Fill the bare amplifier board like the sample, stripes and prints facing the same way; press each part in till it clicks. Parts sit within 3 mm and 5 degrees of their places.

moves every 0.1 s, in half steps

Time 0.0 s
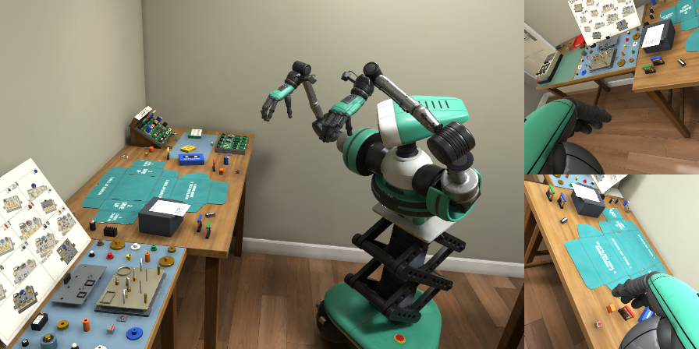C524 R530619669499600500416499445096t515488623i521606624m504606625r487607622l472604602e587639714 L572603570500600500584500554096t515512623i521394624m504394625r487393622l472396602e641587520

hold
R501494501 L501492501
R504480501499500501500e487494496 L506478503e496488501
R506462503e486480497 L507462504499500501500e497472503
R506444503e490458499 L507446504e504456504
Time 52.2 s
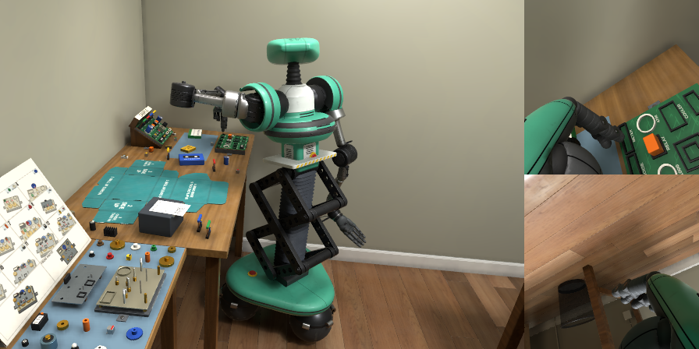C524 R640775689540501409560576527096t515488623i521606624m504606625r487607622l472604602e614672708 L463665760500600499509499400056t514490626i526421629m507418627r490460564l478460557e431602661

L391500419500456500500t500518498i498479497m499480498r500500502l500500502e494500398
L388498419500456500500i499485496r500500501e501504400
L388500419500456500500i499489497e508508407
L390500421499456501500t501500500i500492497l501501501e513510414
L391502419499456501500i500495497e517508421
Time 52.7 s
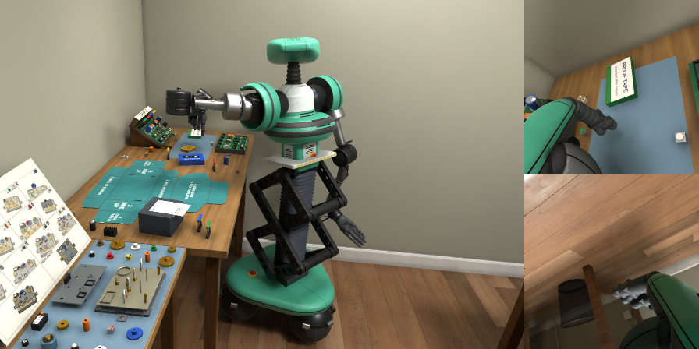C524 R640775689540501409560575527096t515488623i521606624m504606625r487607622l472604602e614672708 L436664740500600500546500411080t515501624i524406628m506405626r490460566l479461559e432603636

L391504419499458501500
L390504421500458500500
L390504421500456500500i500501499
L390506421499456501500
L390506421499456501500
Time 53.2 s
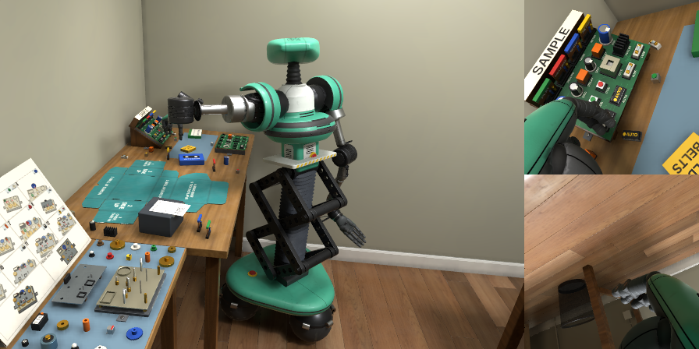C524 R640775689540501409560576527096t515488623i521606624m504606625r487607622l472604602e614672708 L411665722500600500573500432081t515501624i524405625m506405626r490460566l479461559e437606620

L390508421499456501500
L391510419499456501500
L390512421500456500500
L391514422500458500500
L397518425499460501500
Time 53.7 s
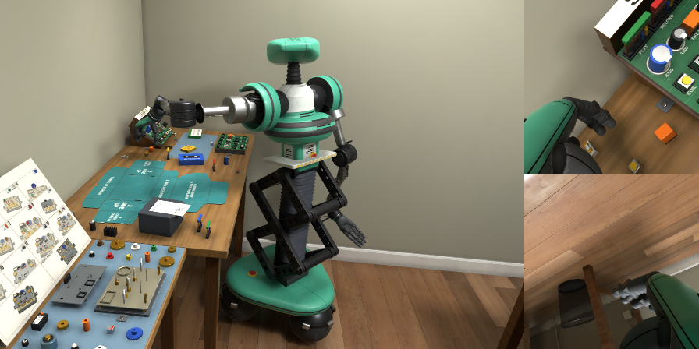C524 R640775689540501409560576527096t515488623i521606624m504606625r487607622l472604602e614672708 L380669700501600500594499467081t515501624i524405625m506405626r490460566l479461559e439608614

L407518432500464503500
L429520449500470503500e492496511
L451520465500480503500
L475514483499490501500
L490510493
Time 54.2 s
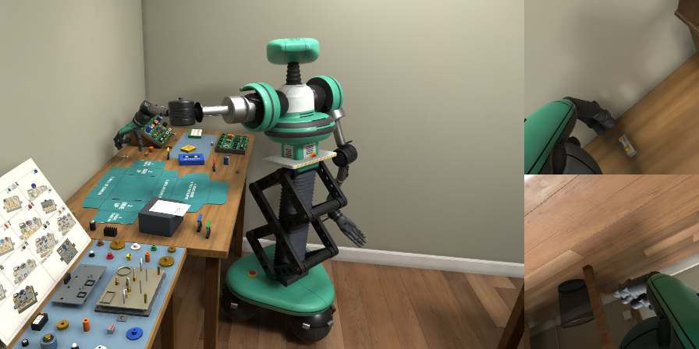C524 R640775689540501409560576527096t515488623i521606624m504606625r487607622l472604602e614672708 L366673690500600500599500485081t515501624i524405625m506405626r490460566l479461559e438607616

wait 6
L501500501
hold
hold
hold
L493520501
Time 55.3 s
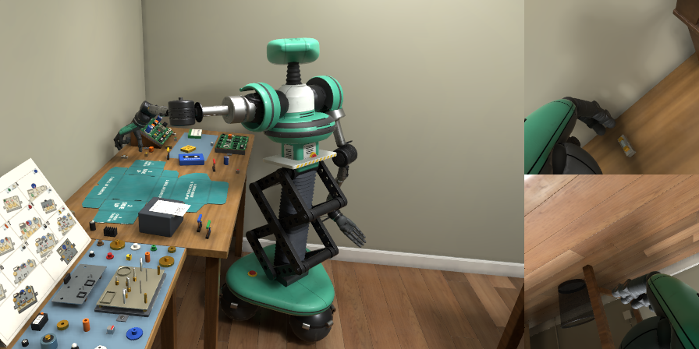C524 R640775689540501409560576527096t515488623i521606624m504606625r487607622l472604602e614672708 L366674690500600500599500485081t515501624i524405625m506405626r490460566l479461559e438608617

L487542501501498501500
L490548501
L496536501
L500522500500500500500
L501514499
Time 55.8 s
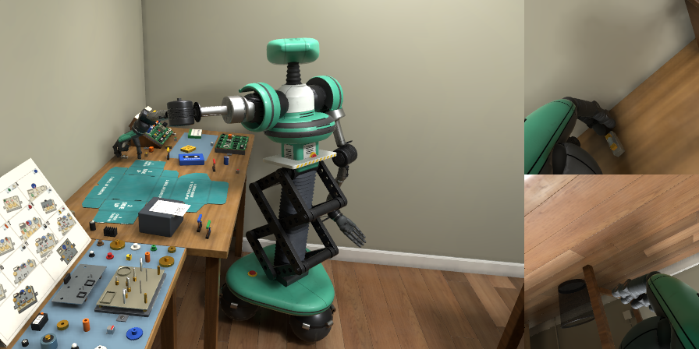C524 R640775689540501409560576527096t515488623i521606624m504606625r487607622l472604602e614672708 L365683691500600500599500486081t515501624i524405625m506405626r490460566l479461559e437609619

hold
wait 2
L503500500
L507500499
L516500499
L521500496
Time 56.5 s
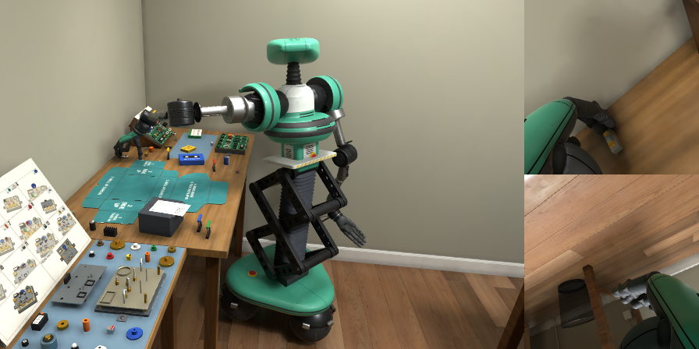C524 R640775689540501409560576527096t515488623i521606624m504606625r487607622l472604602e614672708 L366683691500600500599500486080t515501624i524405625m506405626r490460566l479461559e437609619

L527500496
L531500494
L535500496
L538500496
L538500496
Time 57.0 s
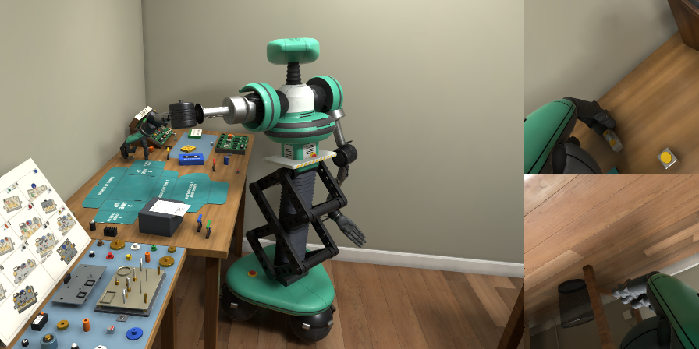C524 R640775689540501409560576527096t515488623i521606624m504606625r487607622l472604602e614672708 L374683690500600500599500486080t515501624i524405625m506405626r490460566l479461559e440609614

L537500494
L531500494
L524500496
L517500497
L511500497
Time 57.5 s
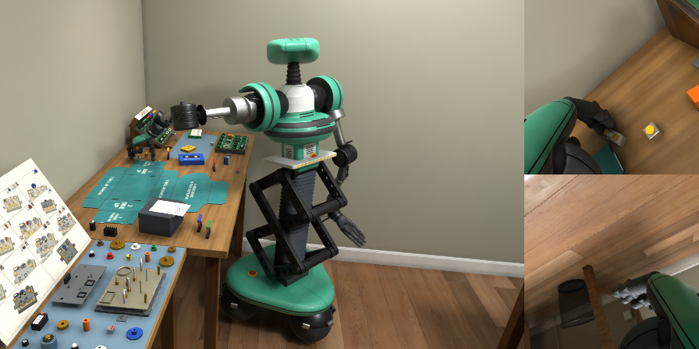C524 R640775689540501409560576527096t515488623i521606624m504606625r487607622l472604602e614672708 L381683688500600500599500486080t515501624i524405625m506405626r490460566l479461559e442610610

L503498500
L499494501
L496482501
L499468501
L499458501
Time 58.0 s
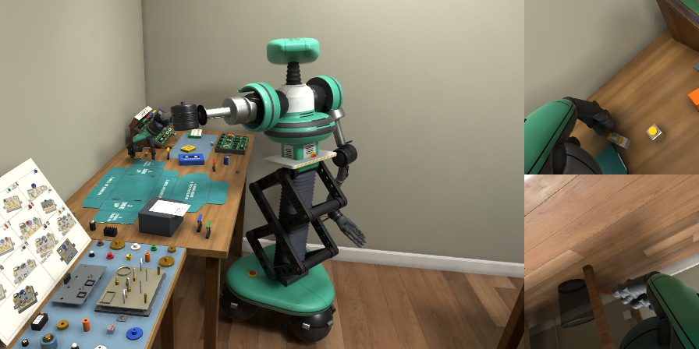C524 R640775689540501409560575527096t515488623i521606624m504606625r487607622l472604602e614672708 L381680688500600500599500486080t515501624i524405625m506405626r490460566l479461559e443609609

L500456500
L500466500
L500478500
L500490500
hold
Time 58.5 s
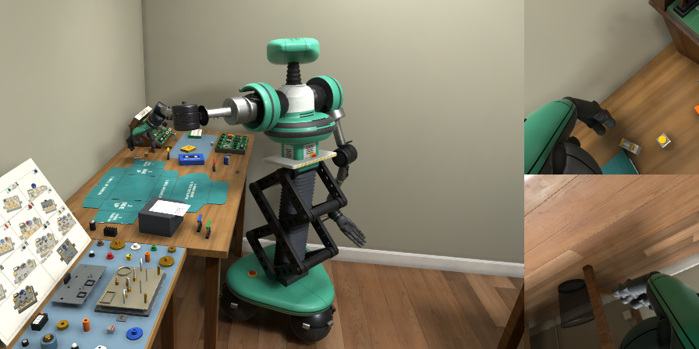C524 R640775689540501409560576527096t515488623i521606624m504606625r487607622l472604602e614672708 L381673688500600500599500486080t515501624i524405625m506405626r490460566l479461559e443609608

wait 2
Lt500494500i500507500m500505500
Lt500488500i500513500m500511500
Lt500488500i500513500m500512500
Lt500488500i500513500m500512500
Lt500489500i500512500m500512500
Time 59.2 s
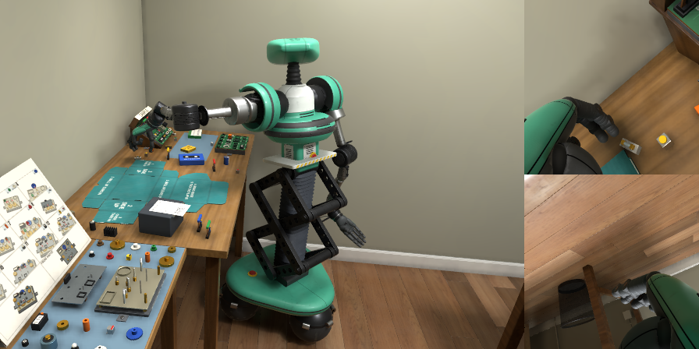C524 R640775689540501409560576527096t515488623i521606624m504606625r487607622l472604602e614672708 L381673688500600500599500486053t515488624i524421625m506418626r490460566l479461559e443609608

Lt500490500i500511500m500512500
Lt500491500i500505500m500506500
Lt500498500i500503500m500505499
Lt500497500
Li500502500
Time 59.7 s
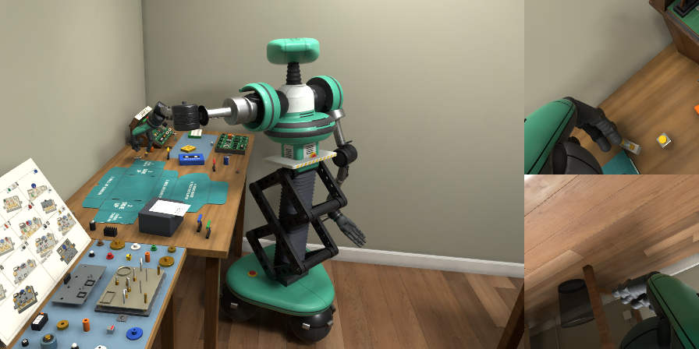C524 R640775689540501409560576527096t515488623i521606624m504606625r487607622l472604602e614672708 L381673688500600500599500486031t515477624i524431625m506431625r490460566l479461559e443609608

Lt500493498i499504499m500504499r500499498l500500498
Lt500499500i499500500m501500500r500499500l500500501
L499500501500508500500i500499500r500500501l500500501
L494500503500522500500l500500501
L489500503500540500500
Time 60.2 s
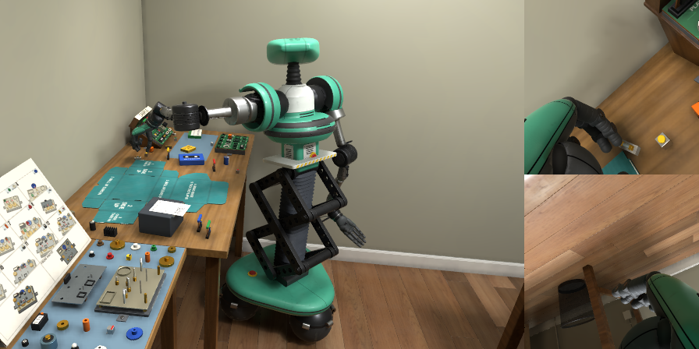C524 R640775689540501409560576527096t515488623i521606624m504606625r487607622l472604602e614672708 L381673689500600500598500480028t515475624i523432625m507432625r490460566l479461560e444609608

L486500503500556500500
L483500503500566500500
L484500504501568499500
L483502506501568499500
L484504504500564500500
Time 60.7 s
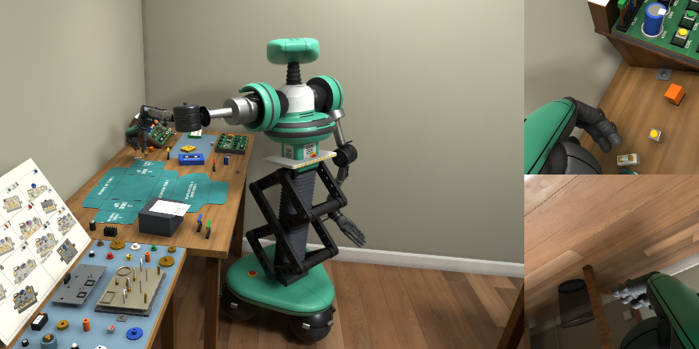C524 R640775689540501409560576527096t515488623i521606624m504606625r487607622l472604602e614672708 L378673690501600500578500437029t515475624i524432625m507431625r490460566l479461560e445609606

L484506504500554500500
L490506504500542500500
L494506503501528501500
L499504501501514501500
L499502499500506500500
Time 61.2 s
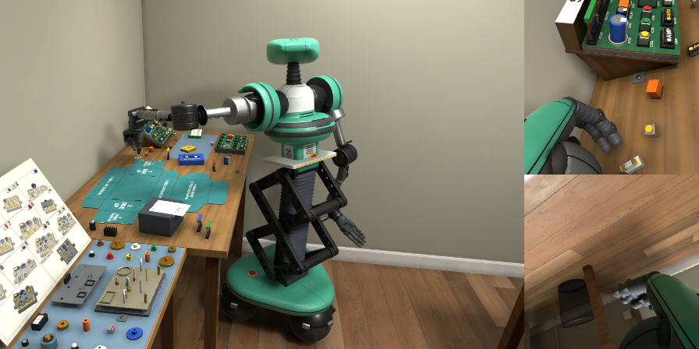C524 R640775689540501409560576527096t515488623i521606624m504606625r487607622l472604602e614672708 L375675691500600500549500413029t515475624i524432625m507431625r490460566l479461560e442609609

hold
hold
hold
L500520500500498500500
L500538500499498501500
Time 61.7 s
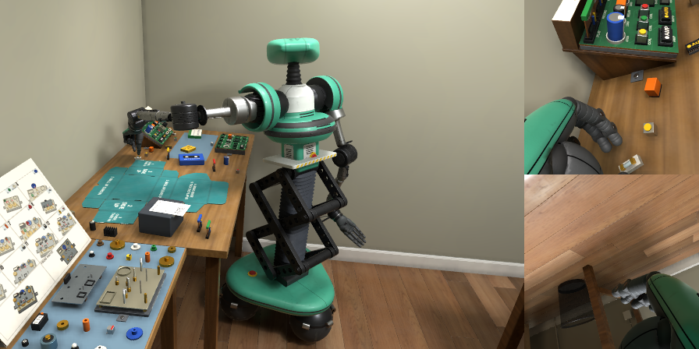C524 R640775689540501409560576527096t515488623i521606624m504606625r487607622l472604602e614672708 L375677691500600500549500413029t515475624i524432625m507431625r490460566l479461560e442609610

L500544500
L500532500
L500520500
L500512500
hold
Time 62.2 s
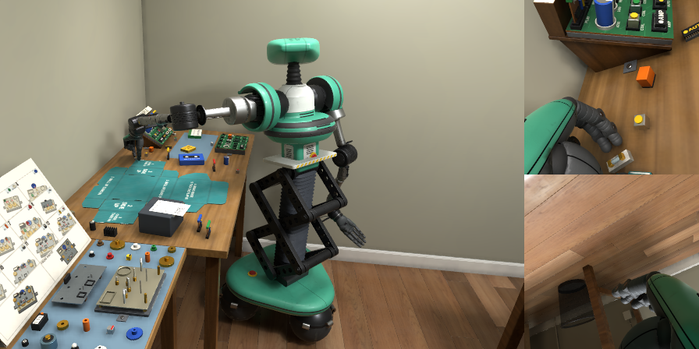C524 R640775689540501409560576527096t515488623i521606624m504606625r487607622l472604602e614672708 L374683691500600500549500413029t515475624i524432625m507431625r490460566l479461560e441610612

Lt500499500
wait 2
Lt500495500i500504500m499504500
hold
Lt500494500m500504501
Lt500494499i500504500m500504500
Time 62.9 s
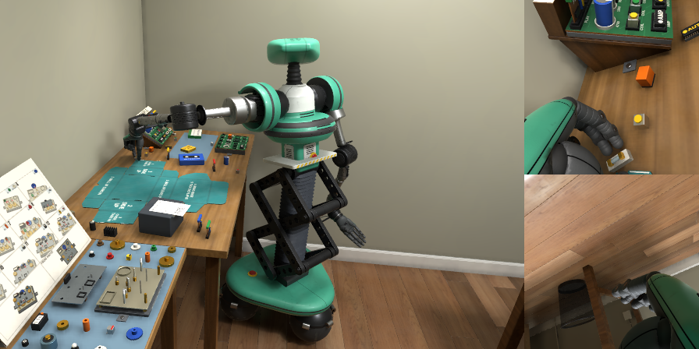C524 R640775689540501409560576527096t515488623i521606624m504606625r487607622l472604602e614672708 L375683691500600499549500413023t515474625i524436625m506436625r490460566l479461560e441610612

Lt500493499m500505500
Li500504500m500505500
Lt500495500i500504500m500505500
Lt500496500i500504500m500505500
Lt501495500i500504500m500505500
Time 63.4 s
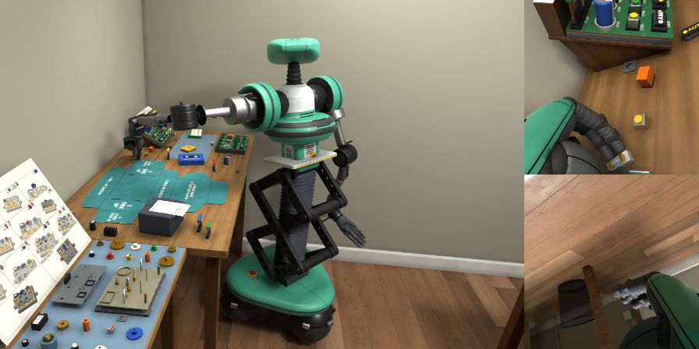C524 R640775689540501409560576527096t515488623i521606624m504606625r487607622l472604602e614672708 L374683691500600500549500413012t514469625i524442625m506443626r490460566l479461560e441610612

Lt501494500i500504500m500501500
Lt501493499i500505500m500499499
Lt501496499i500501500m500502499
Lt501493498i499502499m500505499r500500499l500500499
Lt501489497i499504498m500507498r500500497l501500497
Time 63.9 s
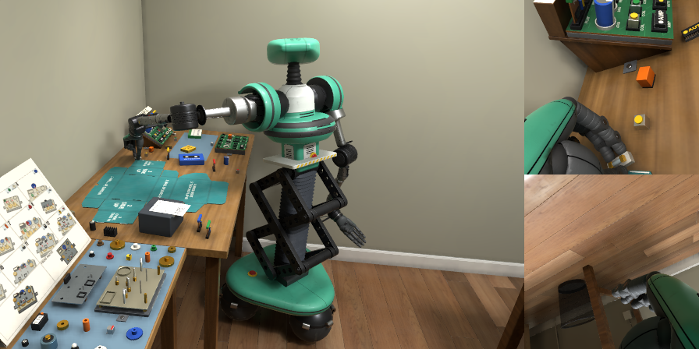C524 R640775689540501409560576527096t515488623i521606624m504606625r487607622l472604602e614672708 L374683691500600500549500413009t515468625i524444626m506444626r490460566l479461560e441610612

Lt501486496i499505498m499507497
Lr500500497l501499497
L500504497t502486496i499505498r500500497l501500497
L500496497r500500497l500500498
L499482499r500500497l500500498
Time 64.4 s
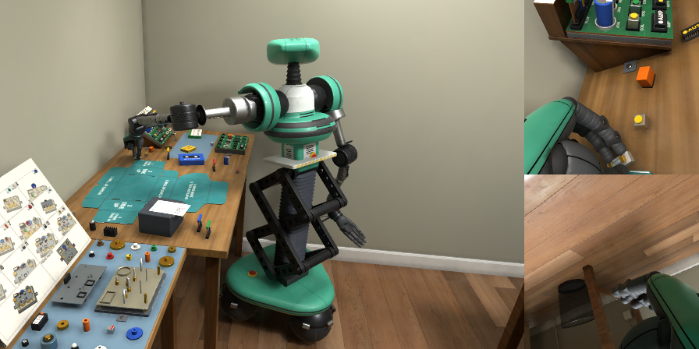C524 R640775689540501409560576527096t515488623i521606624m504606625r487607622l472604602e614672708 L374682691500600499549500413006t515466625i524445625m506445625r490460561l479461555e441610611

L500466500
L500454500t501488496r500499497l500499498
L501452501
L500462500
L500482500r500499498l500499499
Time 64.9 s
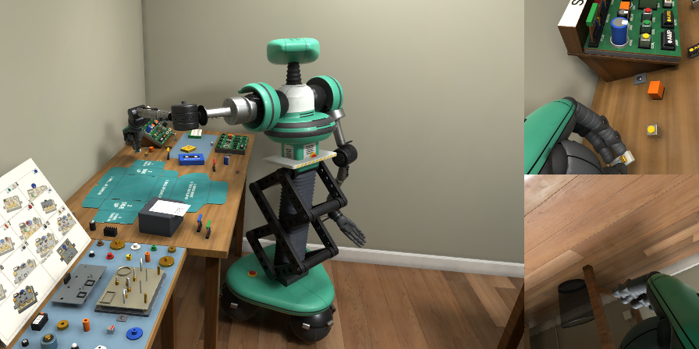C524 R640775689540501409560576527096t515488623i521606624m504606625r487607622l472604602e614672708 L374673690500600500549500413005t515465624i524445625m506445625r490459558l479460552e442609609

L500494500
hold
Lt500489497r499499499l500499499
L504498501
L521490513500510500500
L544480527500524503500
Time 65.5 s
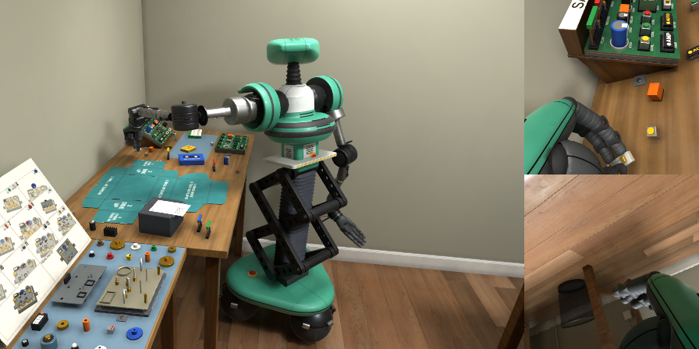C524 R640775689540501409560575527096t515488623i521606624m504606625r487607622l472604602e614672708 L376672691500600500547500412005t515465625i524445625m506445625r490458556l478458551e443609609

L575476544501540504500
L599480557500550506500
L613486565500556506500
L615488566499558507500
L613492568497560506500
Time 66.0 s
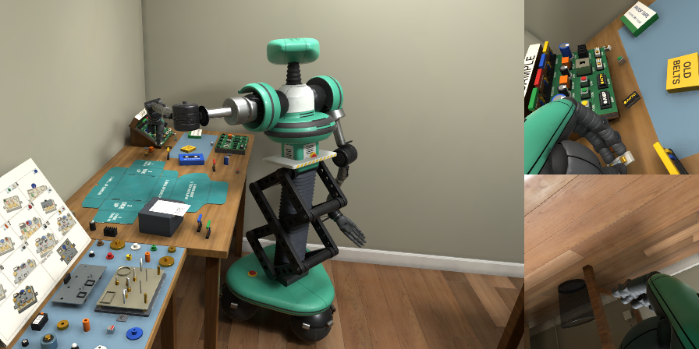C524 R640775689540501409560576527096t515488623i521606624m504606625r487607622l472604602e614672708 L399667705494600501507501400005t515465625i524445625m506445625r490458556l478458551e443608608

L615494566497560506500
L612496566497558506500
L613496565496558507500e472494548
L613498568494558506500e469490557
L612498566494558506500
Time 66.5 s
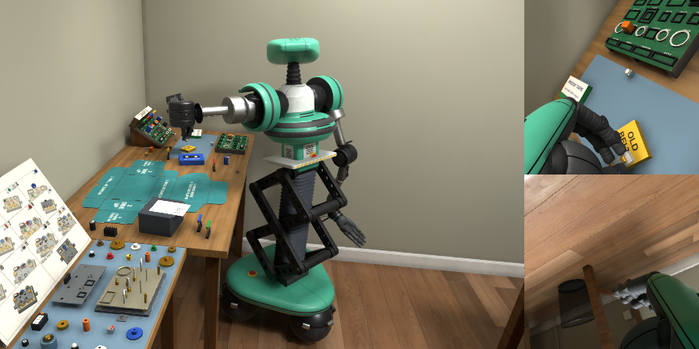C524 R640775689540501409560575527096t515488623i521606624m504606625r487607622l472604602e614672708 L424666719488599501462497407005t515465625i524445625m506445625r490458556l478458551e437608618

L613502565494558506500
L613502565493558507500
L613502565493556507500e475492605
L613504565493556507500e480490613
L612504566490556507500e489492627
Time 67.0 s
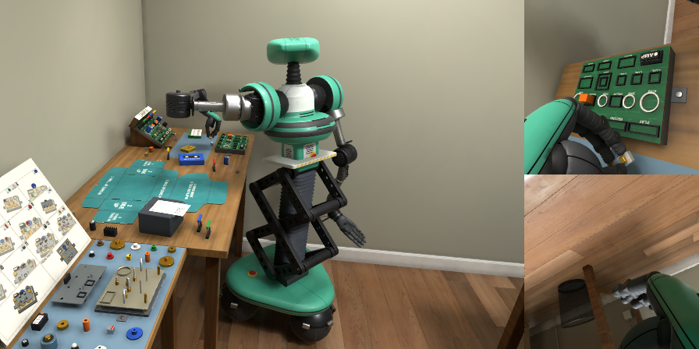C524 R640775689540501409560576527096t515488623i521606624m504606625r487607622l472604602e614672708 L455667737482598502420487441005t515465625i524445625m506445625r490458556l478458551e430606642

L612508566490558507500e500498636
L613508568490556507500e514498641
L613512565490556507500e530500643
L606514561490552507500e542506639
L598516555490548507500e551508624
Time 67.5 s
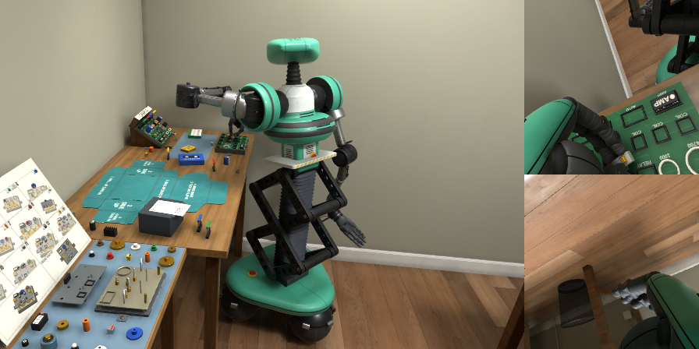C524 R640775689540501409560576527096t515488623i521606624m504606625r487607622l472604602e614672708 L483670753477597503403477487005t515465625i524445625m506445625r490458556l478458551e435606677

L576520542493538504500e547510595
L552520530496526504500
L525514514499514501500
L510508504
hold
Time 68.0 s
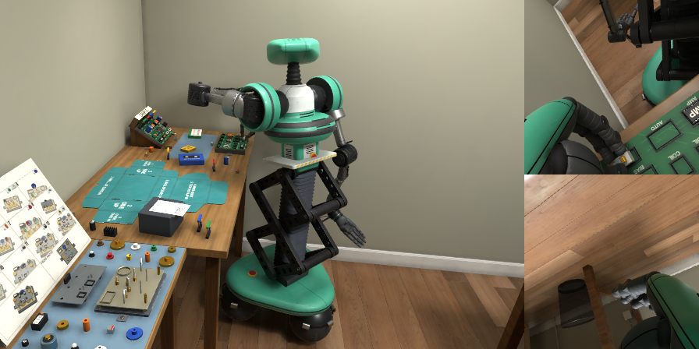C524 R640775689540501409560576527096t515488623i521606624m504606625r487607622l472604602e614672708 L495674760475597504404474508005t515465625i524445625m506445625r490458556l478458551e443608692

hold
hold
hold
Lt499488496i499506498m500505498r500499500
hold
hold
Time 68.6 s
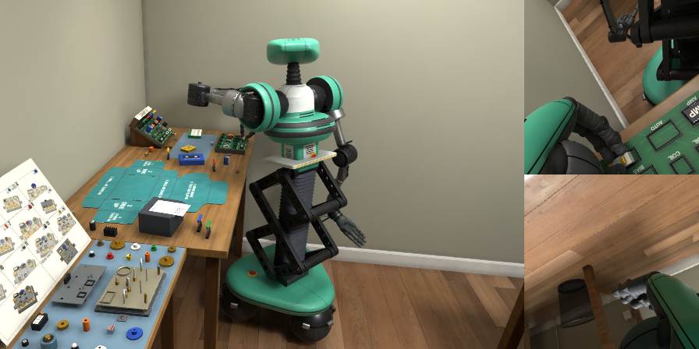C524 R640775689540501409560576527096t515488623i521606624m504606625r487607622l472604602e614672708 L495674760475597504404475508005t513465624i524446625m506445626r490457556l478458551e443608692

L501502499503498503500
L501506496503496506500
L501508496
L501506499501498501500
L500506500
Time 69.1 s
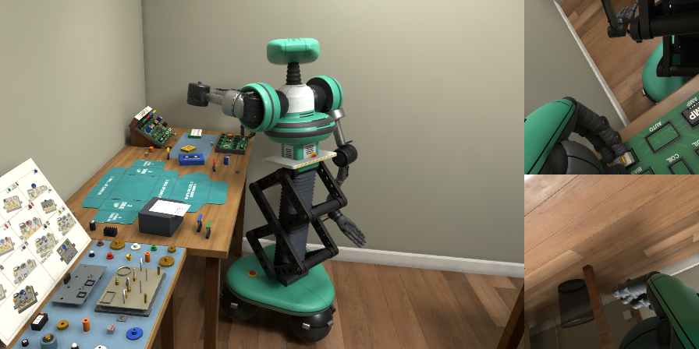C524 R640775689540501409560576527096t515488623i521606624m504606625r487607622l472604602e614672708 L495675760472596505404472505005t513465624i524446625m506445626r490457556l478458551e443608692

L500506500t502488496
L500506500500496500500
L500504500500494500500
L500502500500500500500
L499502499500508500500
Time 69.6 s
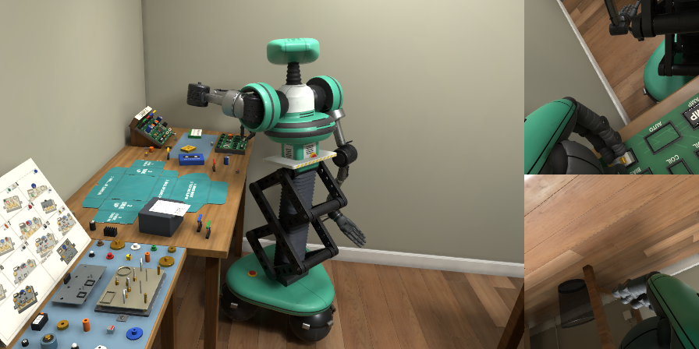C524 R640775689540501409560576527096t515488623i521606624m504606625r487607622l472604602e614672708 L495676760472596505404472504005t514465624i524446625m506445625r490457556l478458551e442608691

hold
L500502500500500500500
hold
hold
L499500499
hold
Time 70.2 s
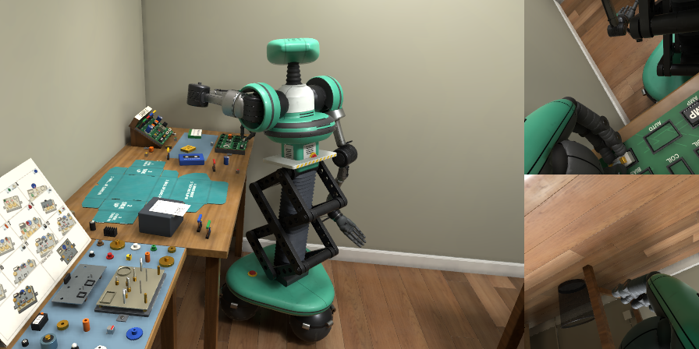C524 R640775689540501409560576527096t515488623i521606624m504606625r487607622l472604602e614672708 L495676760472596505404472505005t514465624i524446625m506445625r490457556l478458551e443609691

L500502500
L501502501
L500502500
L497502497
L499502499500496500500
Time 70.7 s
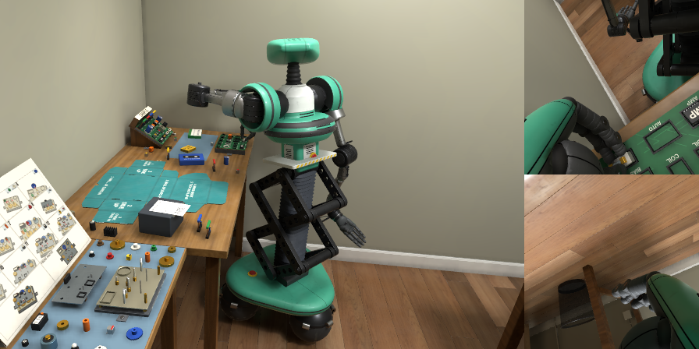C524 R640775689540501409560576527096t515488623i521606624m504606625r487607622l472604602e614672708 L495676760472596505404472505005t514465624i524446625m506445625r490457556l478458551e442609691

L500502500500494500500
L500502500500500500500
L499502499500508500500
hold
L500502500500500500500
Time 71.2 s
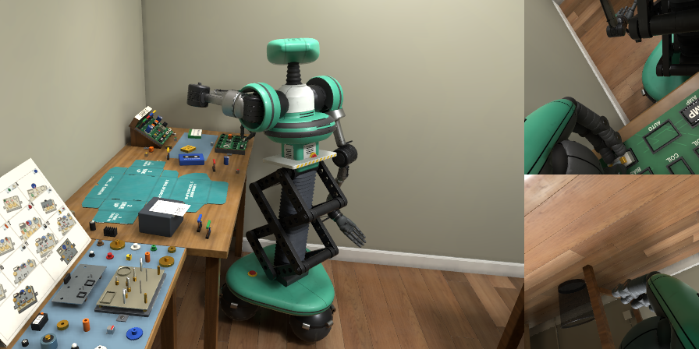C524 R640775689540501409560576527096t515488623i521606624m504606625r487607622l472604602e614672708 L495676760473596506404472506005t514465624i524446625m506445625r490457556l478458551e443609691

hold
hold
L500498500
L499494499
L499492499
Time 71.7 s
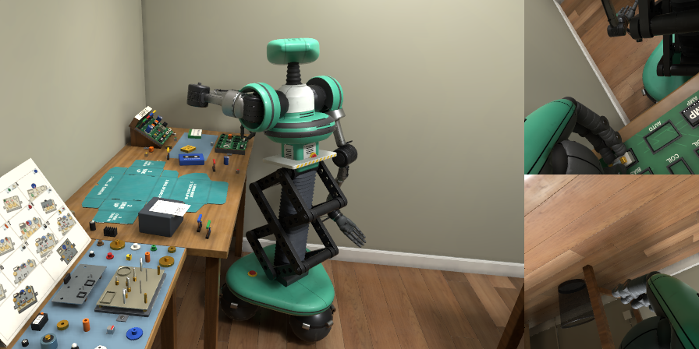C524 R640775689540501409560576527096t515488623i521606624m504606625r487607622l472604602e614672708 L495676760472596505404472505005t514465624i524446625m506445625r490457556l478458551e442609691

L500490500
hold
hold
hold
L500502500503496497500
